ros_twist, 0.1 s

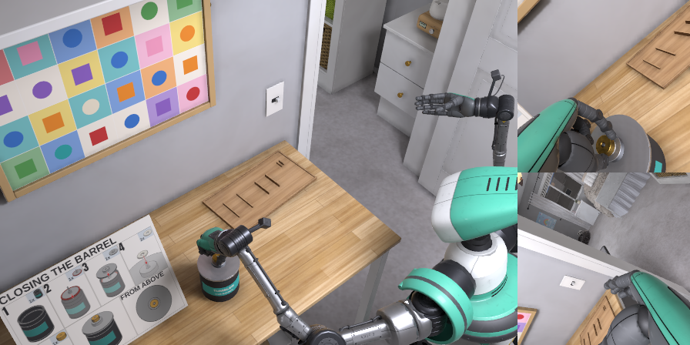R 448 -291 315, 50 86 -1, 79 -47 -39, 96, tips 15 -12 123, 21 106 124, 4 106 125, -13 107 122, -28 104 102. L 582 476 149, 1 0 -100, -99 16 -1, 3, tips 2 -32 124, 27 -56 124, 7 -45 69, -10 -41 62, -21 -41 56. Base. Camera -101 1040 1394, 48 -50 -72, -71 -70 1

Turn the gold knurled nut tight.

right_twist: {linear: {x: 0.000, y: 0.000, z: 0.000}, angular: {x: 0.00, y: 0.00, z: 0.00}}
right_gripper: {position: 0.096}
right_thumb: {thumb_x: 0.000, thumb_y: 0.000, thumb_z: 0.000}
right_index: {index_x: 0.000, index_y: 0.000, index_z: 0.000}
right_middle: {middle_x: 0.000, middle_y: 0.000, middle_z: 0.000}
right_ring: {ring_x: 0.000, ring_y: 0.000, ring_z: 0.000}
right_little: {little_x: 0.000, little_y: 0.000, little_z: 0.000}
left_twist: {linear: {x: 0.000, y: 0.000, z: 0.000}, angular: {x: 0.00, y: 0.00, z: 0.00}}
left_gripper: {position: 0.004}
left_thumb: {thumb_x: -0.024, thumb_y: 0.013, thumb_z: -0.002}
left_index: {index_x: 0.030, index_y: -0.016, index_z: -0.002}
left_middle: {middle_x: 0.000, middle_y: 0.000, middle_z: 0.000}
left_ring: {ring_x: 0.000, ring_y: 0.000, ring_z: 0.000}
left_little: {little_x: 0.000, little_y: 0.000, little_z: 0.000}
cmd_vel: {linear: {x: 0.000, y: 0.000}, angular: {z: 0.00}}
